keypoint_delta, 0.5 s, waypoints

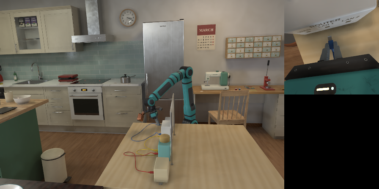R 121 728 1926, 34 94 -6, -18 0 -98, 14. Base. Camera 776, -1 22 97, 100 4 0

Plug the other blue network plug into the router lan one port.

R514499498499501495501501507 B500500500
